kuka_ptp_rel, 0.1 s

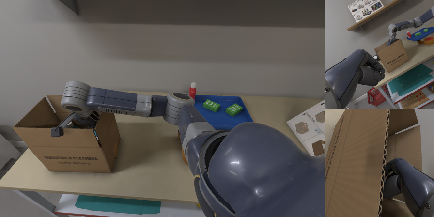R joints 29 76 -73 84 43 -90 24, 587 -168 167, -6 -37 -93, 96 24 -16, 20, tips 15 30 124, 21 62 125, 4 68 125, -13 60 122, -27 62 109. L joints 84 76 -50 84 131 -95 -41, 397 343 352, 9 -50 -86, -51 72 -47, 0, tips 15 -41 123, 21 -51 125, 5 -50 125, -13 -51 122, -28 -53 109. Torso joints 610. Base. Head -45 41. Camera 94 -59 630, 53 -54 -65, -71 -70 0

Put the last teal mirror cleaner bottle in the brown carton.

R: PTP_REL {A1 0.14, A2 -0.92, A3 -0.57, A4 0.10, A5 -0.79, A6 0.62, A7 0.28}
R: GRIP(5.0)
